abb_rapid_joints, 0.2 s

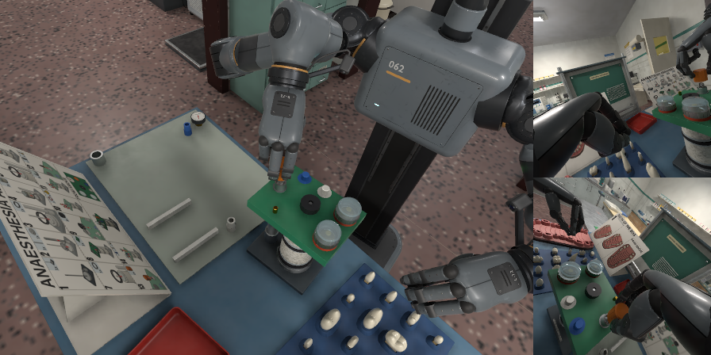R joints 53 55 -23 132 69 -97 43, 502 -99 277, 1 1 -100, 89 46 1, 23, tips 17 24 124, 25 64 125, 6 64 124, -14 43 56. L joints 11 43 7 135 66 -68 22, 529 177 235, 23 -53 -82, -84 32 -44, 0, tips 15 -38 123, 24 -49 124, 6 -50 124, -13 -51 121. Torso joints 609. Base. Camera 849 101 723, -53 -35 -77, -62 78 7
T_ROB_R: MoveAbsJ [53.4,54.9,-22.7,131.7,68.6,-96.9,43.2], vmax, fine, tool0;
T_ROB_R: g_MoveTo 23.4;
T_ROB_R: Set_thumb [16.7,24.3,123.6];
T_ROB_R: Set_index [25.0,64.1,125.5];
T_ROB_R: Set_middle [5.6,64.3,124.2];
T_ROB_R: Set_ring [-13.6,43.0,56.4];
T_ROB_L: MoveAbsJ [11.5,42.6,7.4,135.4,66.0,-67.9,22.4], vmax, fine, tool0;
T_ROB_L: g_MoveTo 0.0;
T_ROB_L: Set_thumb [15.4,-38.3,122.6];
T_ROB_L: Set_index [23.6,-48.9,124.3];
T_ROB_L: Set_middle [5.6,-50.1,124.0];
T_ROB_L: Set_ring [-13.0,-51.5,121.0];
Set_torso [609.3];
Set_base [0.0,0.0,0.0];

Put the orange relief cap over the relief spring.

T_ROB_R: MoveAbsJ [51.4,54.7,-22.3,132.1,68.4,-95.6,43.4], vmax, fine, tool0;
T_ROB_R: g_MoveTo 8.9;
T_ROB_R: Set_thumb [18.7,41.2,119.6];
T_ROB_R: Set_index [24.0,53.1,122.3];
T_ROB_R: Set_middle [5.6,59.0,122.2];
T_ROB_R: Set_ring [-13.5,43.1,56.4];
T_ROB_L: Set_thumb [15.8,-41.2,122.4];
T_ROB_L: Set_index [23.6,-51.7,124.3];
T_ROB_L: Set_middle [5.6,-49.9,123.3];
T_ROB_L: Set_ring [-13.5,-52.1,121.1];
